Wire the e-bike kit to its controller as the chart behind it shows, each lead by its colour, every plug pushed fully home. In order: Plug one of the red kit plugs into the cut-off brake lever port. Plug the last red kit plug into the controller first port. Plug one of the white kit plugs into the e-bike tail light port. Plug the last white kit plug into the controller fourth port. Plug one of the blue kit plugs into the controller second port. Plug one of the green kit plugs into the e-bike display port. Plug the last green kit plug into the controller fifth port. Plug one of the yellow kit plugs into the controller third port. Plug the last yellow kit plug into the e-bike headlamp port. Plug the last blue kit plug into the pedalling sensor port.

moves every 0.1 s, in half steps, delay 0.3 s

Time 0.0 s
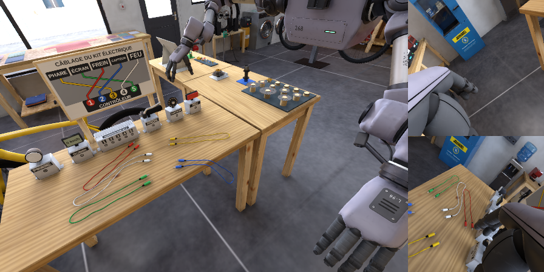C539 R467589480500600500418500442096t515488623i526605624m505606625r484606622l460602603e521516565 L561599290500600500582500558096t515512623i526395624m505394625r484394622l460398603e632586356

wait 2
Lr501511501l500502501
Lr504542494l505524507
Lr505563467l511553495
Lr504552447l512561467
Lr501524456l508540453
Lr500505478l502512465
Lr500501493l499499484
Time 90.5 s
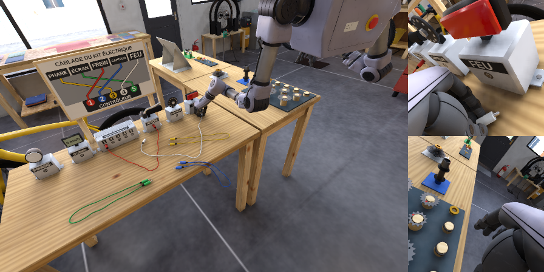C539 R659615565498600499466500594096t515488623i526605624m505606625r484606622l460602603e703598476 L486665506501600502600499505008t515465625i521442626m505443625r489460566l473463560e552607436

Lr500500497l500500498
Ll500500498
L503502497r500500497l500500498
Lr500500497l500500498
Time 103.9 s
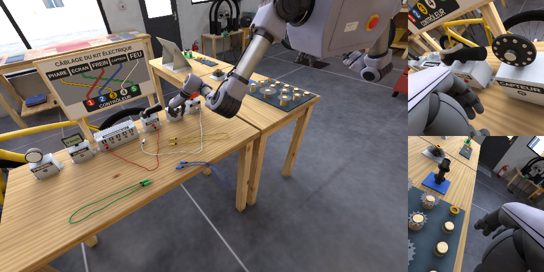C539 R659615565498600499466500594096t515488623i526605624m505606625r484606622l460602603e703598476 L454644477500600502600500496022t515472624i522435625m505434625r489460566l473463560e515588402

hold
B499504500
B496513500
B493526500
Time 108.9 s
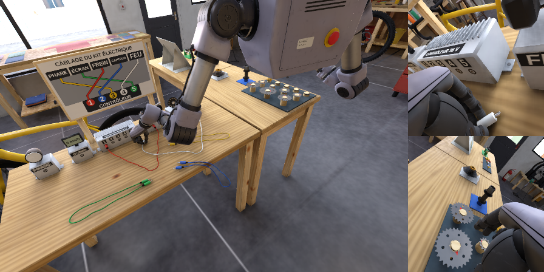C539 R609615530498600499466500594096t515488623i526605624m505606625r484606622l460602603e653598441 L405665447501600502599499490007t514467625i521445626m505446624r489460564l473463558e475597378

L499498497r500500497l500500498
L497480497500494500500
L491458495500486500500r500499497l500499498
L479454488500472500500
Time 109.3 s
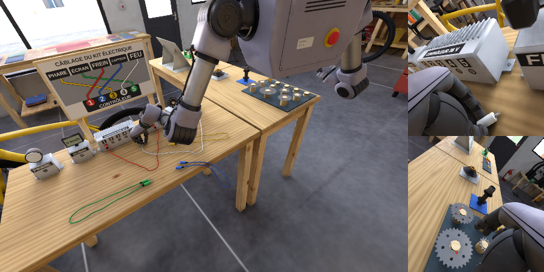C539 R609615530498600499466500594096t515488623i526605624m505606625r484606622l460602603e653598441 L405665447501600502599499490006t514467625i521445626m505446625r489460561l473463555e475597378

L471462480500456500500
L468476477500450500500t502487496r500499498l500499499
L468488477498448499500
L468492477498448499500
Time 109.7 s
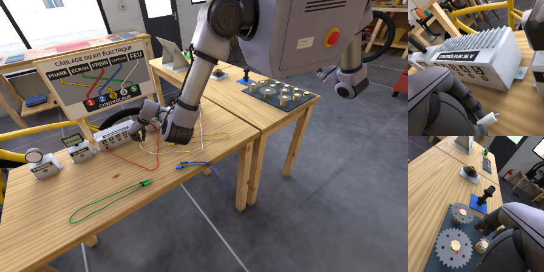C539 R609615530498600499466500594096t515488623i526605624m505606625r484606622l460602603e653598441 L403658446501600502600499502006t514467625i521445626m505446625r488459558l473462553e472595376

L470496478499450502500r500499499l500499499
L475498482499460502500
L482498486498470499500
L490498492498482499500
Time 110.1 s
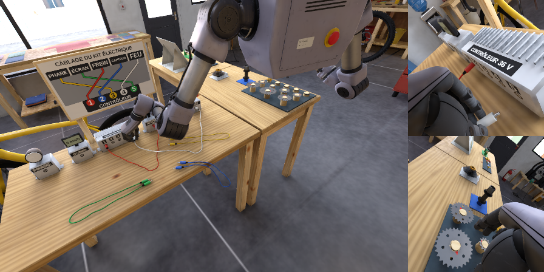C539 R609615530498600499466500594096t515488623i526605624m505606625r484606622l460602603e653598441 L396654441500600503592499540006t514467625i521445626m505446625r488458556l473461552e467594383

L497500497
L500502500
hold
L499502504
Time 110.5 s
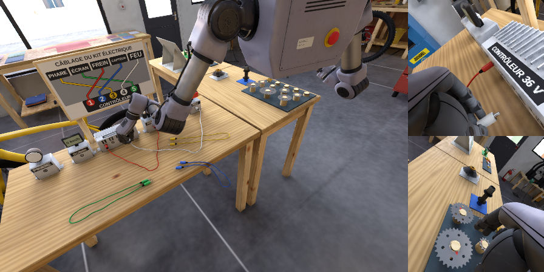C539 R609615530498600499466500594096t515488623i526605624m505606625r484606622l460602603e653598441 L391653437499600502580499561006t514467625i521445626m505446625r488457555l472460551e465593389

L489508513
L480512524498500499500
L479510526
L484508520
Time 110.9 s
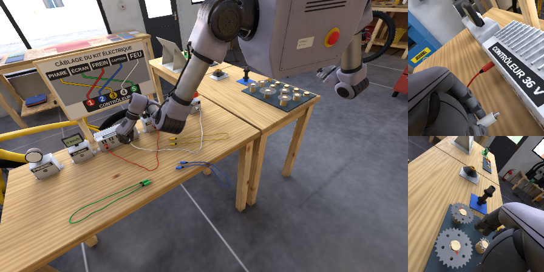C539 R609615530498600499466500594096t515488623i526605624m505606625r484606622l460602603e653598441 L391654438499600502579500561006t514467625i521445626m505446625r488457555l472460551e465593390

L489506513
L491502512
L495500507
hold
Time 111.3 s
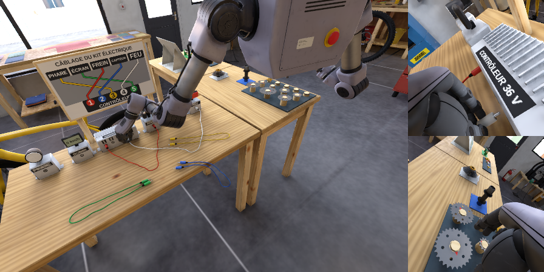C539 R609615530498600499466500594096t515488623i526605624m505606625r484606622l460602603e653598441 L387656442500600501579500561006t514467625i521445626m505446625r488457555l472460551e464594399

hold
hold
L497500501
L495500502
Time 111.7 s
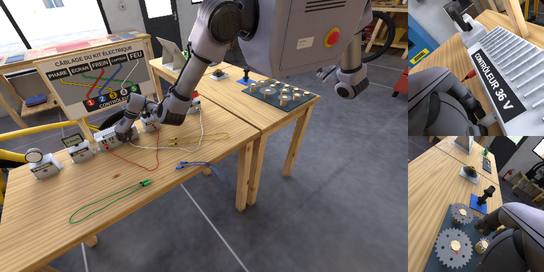C539 R609615530498600499466500594096t515488623i526605624m505606625r484606622l460602603e653598441 L386656444500600501579500561006t514467625i521445626m505446625r488457555l472460551e464593401

hold
L496498505
L495498509t502486495
L494496510
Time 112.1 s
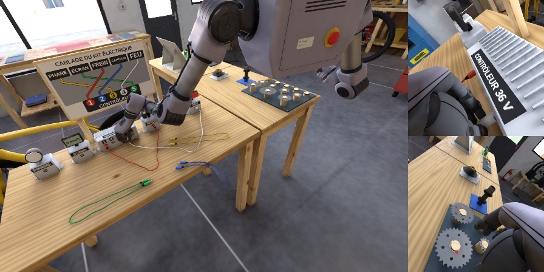C539 R609615530498600499466500594096t515488623i526605624m505606625r484606622l460602603e653598441 L386657444500600501579500561006t514466625i521445626m505447625r488457555l472460551e464593402

L496496509
hold
hold
L496498511t504481494i499511496m500508497r500500501
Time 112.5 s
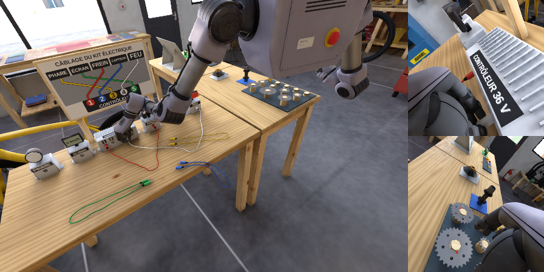C539 R609615530498600499466500594096t515488623i526605624m505606625r484606622l460602603e653598441 L385656445500600501579500561005t513466624i521445626m505447625r488457555l472460551e464593403

L494496517504502501500t505476491i499514495m500510495
L492496521
L491494522i499514494m500511493
L488492530
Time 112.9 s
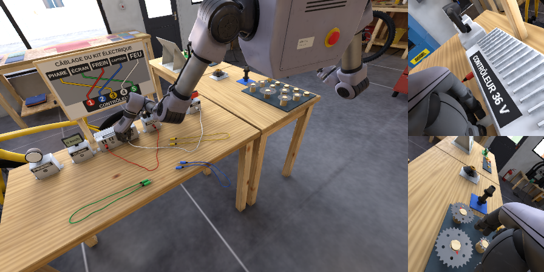C539 R609615529498600499466500594096t515488623i526605624m505606625r484606622l460602603e653598441 L385656445500600500579500561005t512465624i521445626m505446625r488457555l472460551e464593404

L486492535505502504500
L486492535
Lt505486495i499508497m500508497
hold
